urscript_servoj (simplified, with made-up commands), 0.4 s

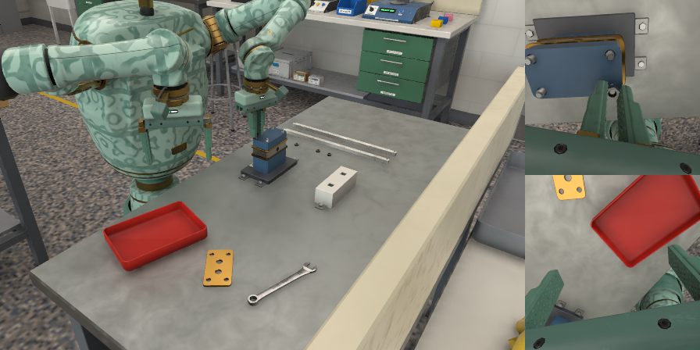R joints 125 52 -103 111 -109 111 -117, 454 -241 214, 1 0 -100, -67 -75 0, 110. L joints 129 24 -118 120 130 -76 92, 393 84 132, 0 0 -100, -24 -97 0, 12. Torso joints 291. Base. Camera 1074 -732 629, -54 67 -51, 78 63 0
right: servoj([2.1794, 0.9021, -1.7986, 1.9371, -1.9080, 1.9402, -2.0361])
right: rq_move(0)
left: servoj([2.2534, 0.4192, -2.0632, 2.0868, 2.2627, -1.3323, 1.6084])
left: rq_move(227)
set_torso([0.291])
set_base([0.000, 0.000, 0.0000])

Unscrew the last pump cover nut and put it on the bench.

right: servoj([2.1801, 0.9036, -1.7982, 1.9387, -1.9079, 1.9403, -2.0360])
left: servoj([2.4299, 0.3180, -2.2444, 2.0909, 2.3422, -1.1094, 2.4140])
left: rq_move(255)
set_base([0.000, 0.000, -0.0003])
